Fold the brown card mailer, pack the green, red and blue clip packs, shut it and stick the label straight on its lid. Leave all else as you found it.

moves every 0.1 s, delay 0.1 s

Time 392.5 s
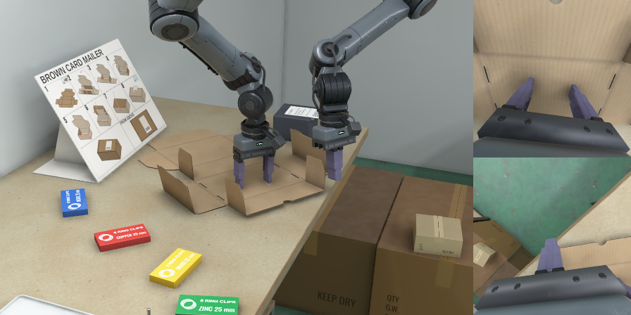C525 R560677593507599489416500445000e610576643 L513689611500600500410500456070e469574570

hold
hold
R499500509500499500500
R497500517500498500500
R495500517500498500500
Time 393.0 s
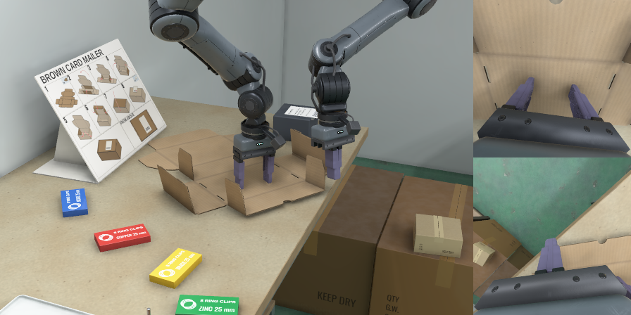C525 R559677597507599489417500444000e610575644 L513689611500600500410500456070e469574570

R495499511
R495495508
R495491509
R493489512e494492507
R491489514
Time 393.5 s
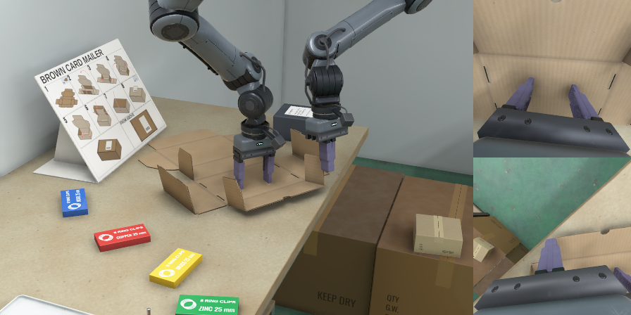C525 R556673602508599488418500443000e608572646 L513689611500600500410500456070e469574570

R489490517
R487491519
R485493522
R485496524
R484499525
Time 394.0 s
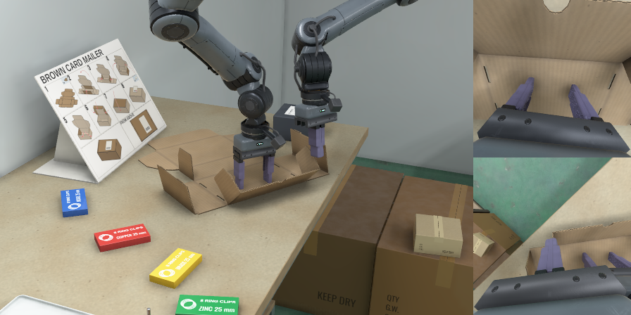C525 R550668611508599488418500443000e605569649 L513689611500600500410500456070e469574570

R484502525
R486505522
R489506518e489496502
R494504511
R497499506501500501500
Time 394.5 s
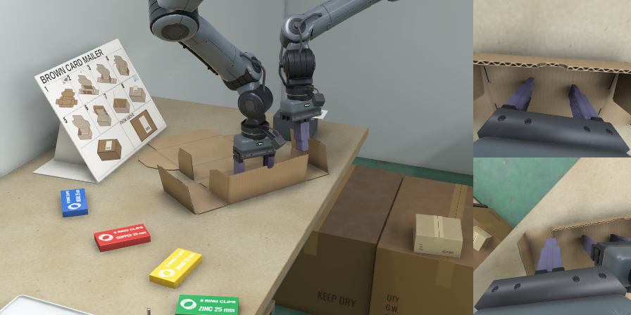C525 R543670621508599489417500444000e600567650 L513689611500600500410500456070e469574570

R497487506506500504500
R493475512511500507500
R484479524509500506500
R476490535506500504500
R473497539504500503500e486490504
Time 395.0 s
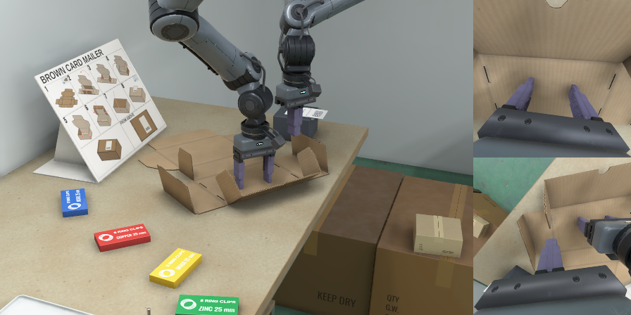C525 R535661633499600502417500444000e600562654 L513689611500600500410500456070e469574570

R473500539503500503500e483491503
R473501540503500502500e482493501
R474502539503500502500e480494499
R473503540503500502500
R474507539503500502500
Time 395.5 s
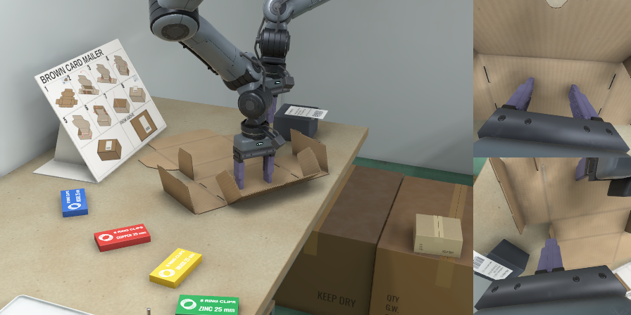C525 R520662655495600508418500443000e589558654 L513689611500600500410500456070e469574570

R475514536503500502500
R478522531503500502500
R488533517
R498539504502500501500
R503527498
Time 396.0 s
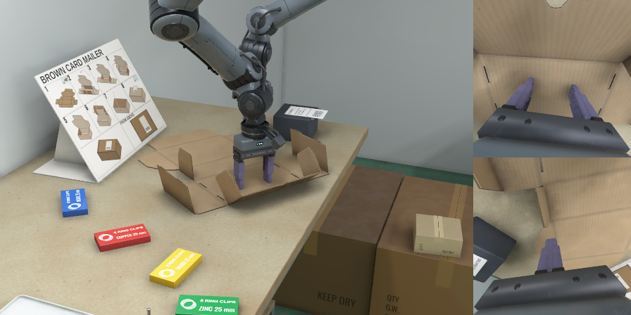C525 R511676668492599511417500444000e575563645 L513689611500600500410500456070e469574570

R503510498
hold
hold
hold
hold
R502501499
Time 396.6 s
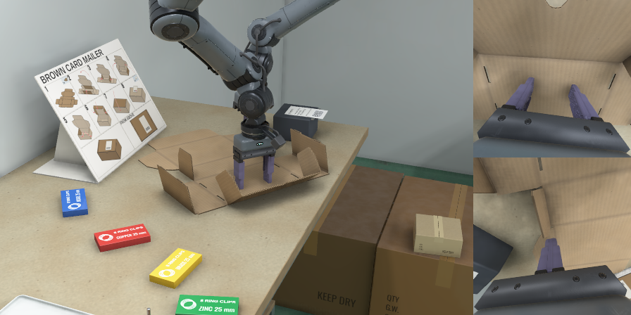C525 R511679668492599512417500444000e575565643 L513689611500600500410500456070e469574570

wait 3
R504501498499501500500
R507501496500502500500
R507501495
R505500493e505498505
R506496493
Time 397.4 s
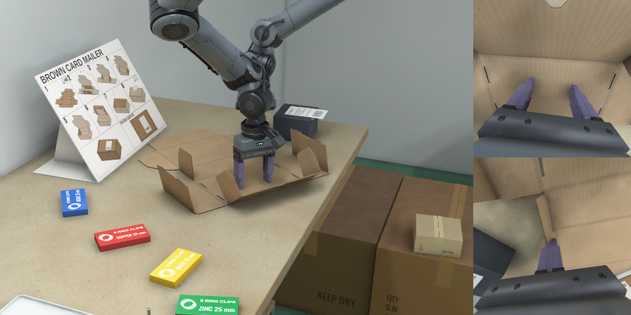C525 R513679666492599513416500445000e578565645 L513689611500600500410500456070e469574570

R508492490501500501500
R510488487502500501500
R511487484502500502500
R511487481502500502500
R513488479503500502500
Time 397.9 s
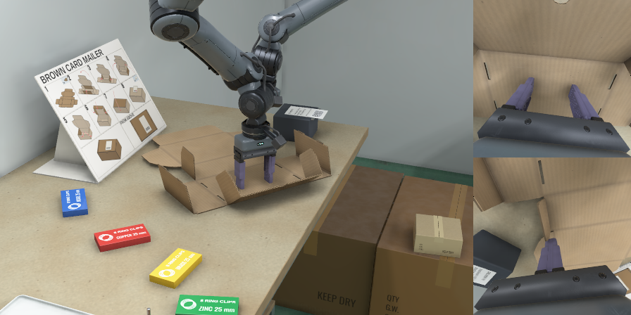C525 R516673662489598517416500445000e587563650 L513689611500600500410500456070e469574570

R514491475503500502500 L499506499500500500500
R516495472502499502500e517500504
R517500470502499501500e514502502
R518505470502500501500e513506499
R518511470501500501500e512508497
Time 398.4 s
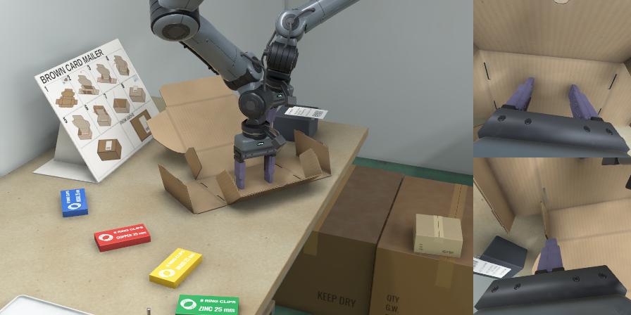C525 R523667650484595526416501446000e599563653 L513689611500600500410500456070e469574570

R517515472
R513518481499500500500
R507518492
R502515499
hold
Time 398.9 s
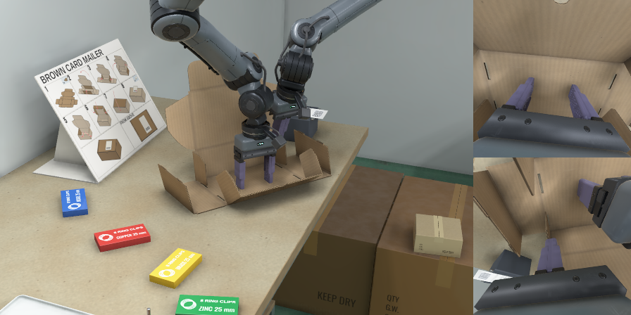C525 R529670639484595526416500446000e602566652 L513689611500600500410500456070e469574570

hold
hold
R500510505 L494486496500507500503
R501510505 L488466493500514500500e471480500
R501507502501499501500 L486459493501517500500e469474501
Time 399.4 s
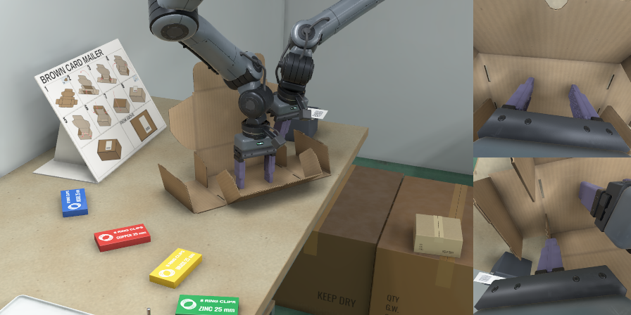C525 R530671639484595525416500446000e602566651 L513687609500600500408500461070e467573570

R502504501 L490465492500518500500
L492470490499518500500
R502504501 L493473491500517500500
L493475490500517500500
L494477489500518500500
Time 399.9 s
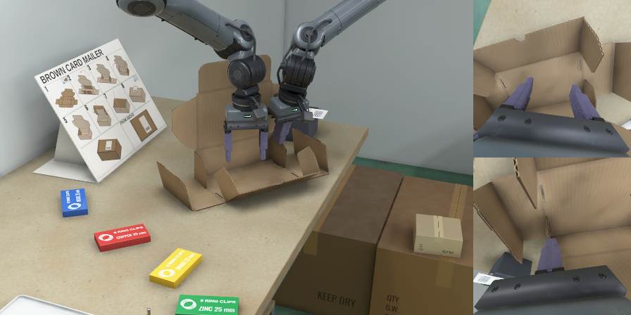C525 R530671639483595526416500445000e603566652 L507668605500600501400500493073e453561569

L494482488500518500500e487483500
L494488486499517500500
L494494484499517500500
L494498481500517501500
L494501480500517501500
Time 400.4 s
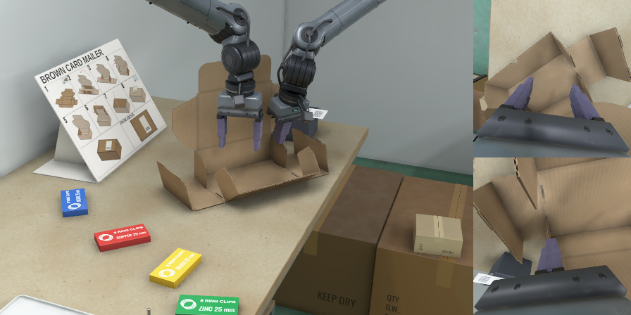C525 R530671639483595526416500445000e603566652 L502659597500600500405500530073e444552567

L495502480500517500500
L495503480500517500500
L494503480500517501500
L495503481501517500500e493494494
L495504483501517500500
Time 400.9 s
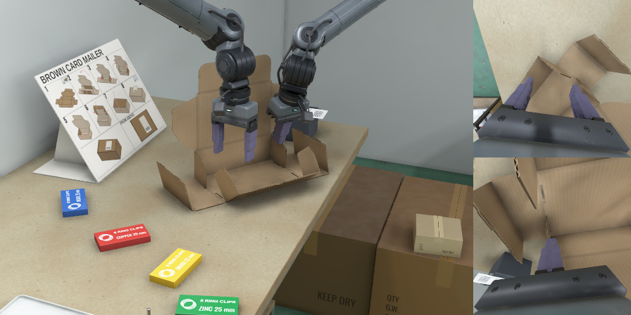C525 R530671639483595526416500445000e603566652 L499660586499600501420499560073e439550563

L495507487501518501500
L496511491501517502500
L496514497502517502500e501507495
L497516502503516502500e502511492
L496515505504509503500e503510494
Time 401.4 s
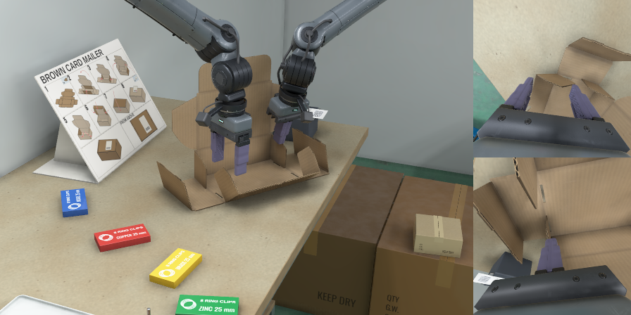C525 R530671639483595526416500445000e603566652 L496664581498600504442495581073e439550561

L496510507504503502500
L495504510
L492500513
L491498516
L490499516
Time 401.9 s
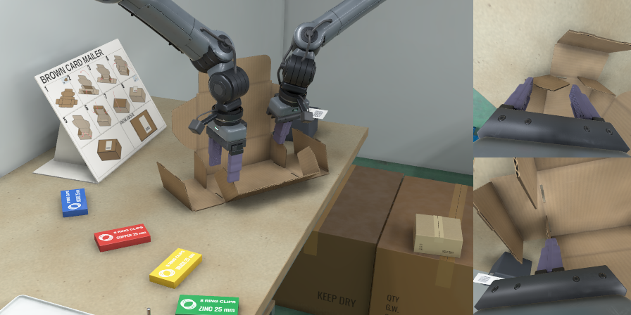C525 R530671639483595526416500445000e603566652 L493668587495599509449490586073e439552560

L490501517
L489504518
R502504500 L488508518500499501500
L489511517499499500500e506502509
L492514513497500498500
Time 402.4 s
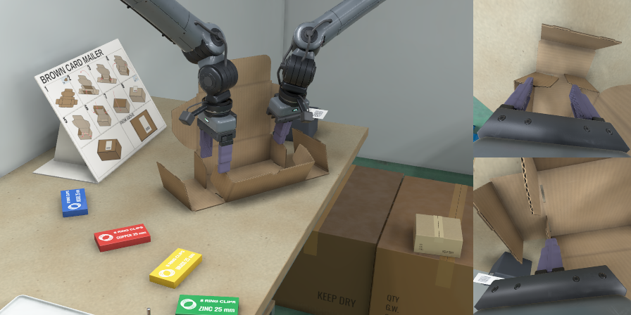C525 R530671639483595526416500445000e603566652 L487668596496600507449492586072e440550563

L495515508495500497500
L499514501496500498500
L502511497498500499500
L503510494
hold
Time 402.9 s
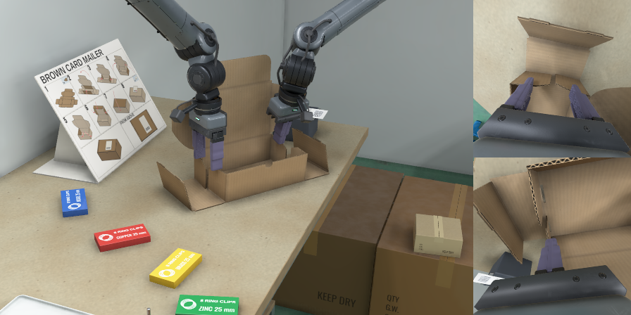C525 R530671639483595526416500445000e603566652 L484670601501600500449501586072e442550566

hold
R502496500
R502489500499500499540 L503509494501500501518
R505485499494500496540 L503507494
R509484499489500492540e498491506 L503505495
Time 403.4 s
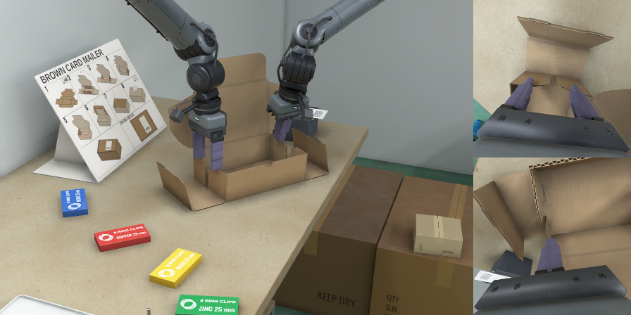C525 R530669639483595526416500445000e604565652 L484670601501600500449501586072e442550565

R512484500486500491540e495489507 L502504497500500501500
R515484501486501491540 L503503499
R528486505489501492500 L504505501
R539488508492501495500 L506505502
R545493511495501498500 L507504503
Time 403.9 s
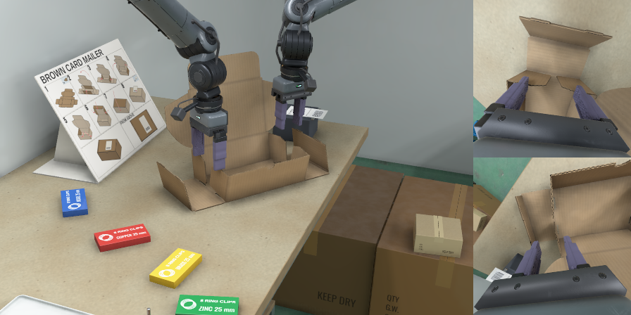C525 R541659641498600502416499446051e610559657 L485669602500600500449500586090e442550566

R546498515498501501500 L508505503
R543504518498501503500 L507504502
R540511520497501504500e543487498 L506504502
R529523517496501507500
R518535512495501509500
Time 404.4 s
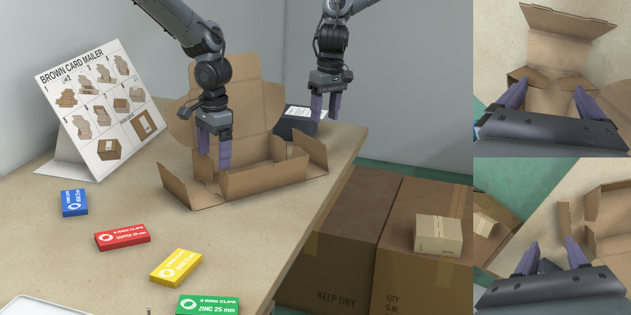C525 R562660648495600497415494448051e630554657 L488670603500600500449500586090e444551568

R508543504494500509500
R500543500494500509500
R498527499497500506500
R500509499
hold
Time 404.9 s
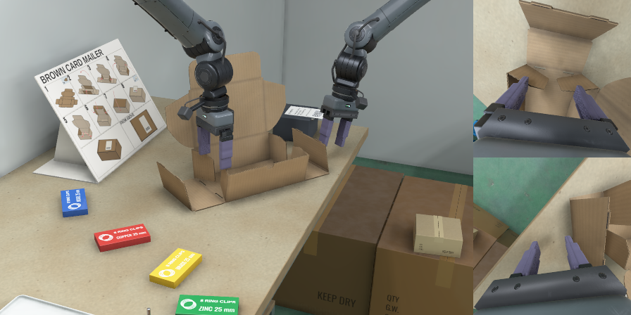C525 R567680651480597488417476449051e635560651 L488670604501600500449500586090e444551568

R500500500
hold
hold
R499500500
R498499500
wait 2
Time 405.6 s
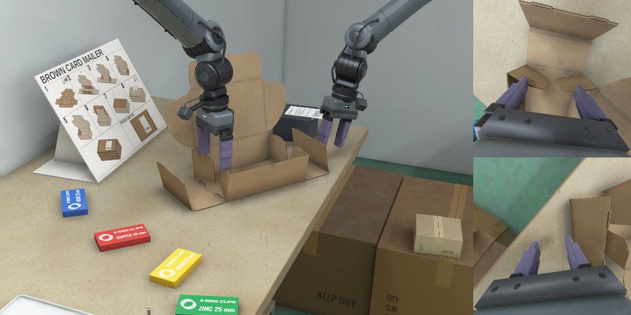C525 R566680651480597488417476450051e635560651 L488670604500600500449500586090e444551568

hold
R492508494495501507500
R483514488490501514500
R480512485490500515500
R479506487491500515500e495510494
R480501488491500515500
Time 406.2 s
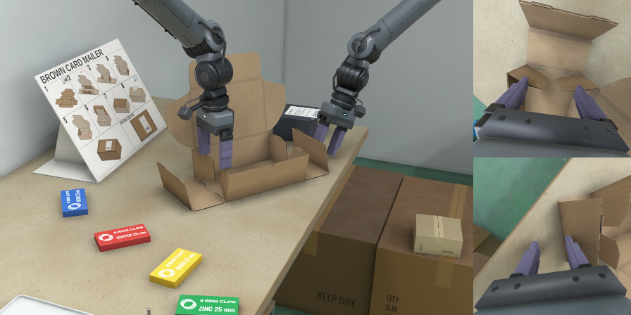C525 R560684647464591478422458454051e634565648 L488670604500600500449500586090e444551568

R481499488491500514500
R482497488492500513500
R483493489493500512500
R488485492495500508500
R490479494497500505500
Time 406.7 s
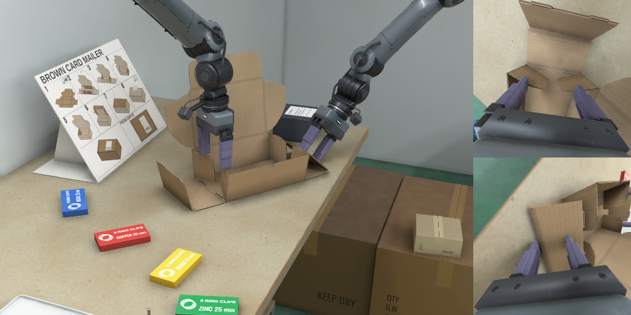C525 R549682640441573465437431463051e632569645 L488670604500600500449500586090e444551568

R490480494
R489483492
R487486491
R487490491
R491495494
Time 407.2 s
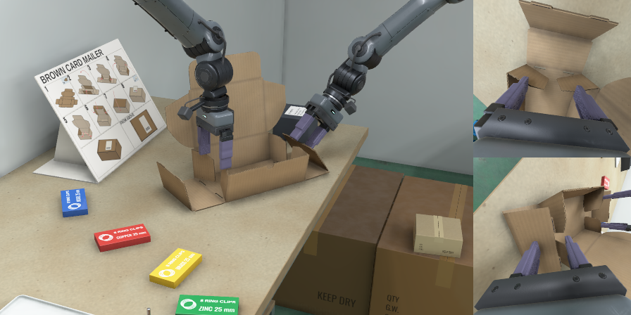C525 R543672637439571464439429464051e635567646 L488670604501600500449500586090e444551568

hold
R500500500
hold
R503499502500500500503
R517496511501500499500e509489505
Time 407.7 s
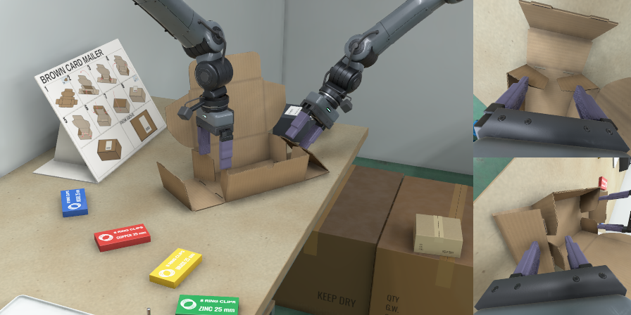C525 R541671635439571463439429464051e634567646 L488670604500600500449500586090e444551568

R532494520502500497506
R539498524503500494500
R536505522505500492500
R525514516507500490500
R515523508507500487500
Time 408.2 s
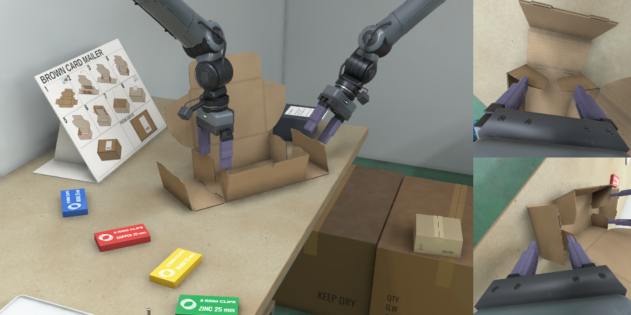C525 R558671646447579469432438460057e641560648 L488670604500600500449500586090e444551568

R500531499507500487500
R489533493507500490500
R481524488504500494500e473516498
R480512486e479510499
R482504489
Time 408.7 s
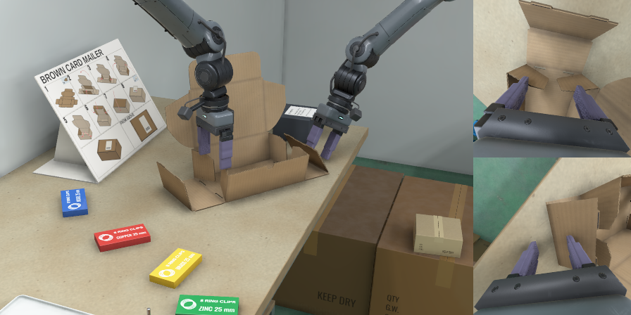C525 R555685644462589476423455454056e631567648 L488670604500600500449500586090e444551568

R482503488
R485502490
R488502491499500502497
R493498495495500508500
R496494496491500514496
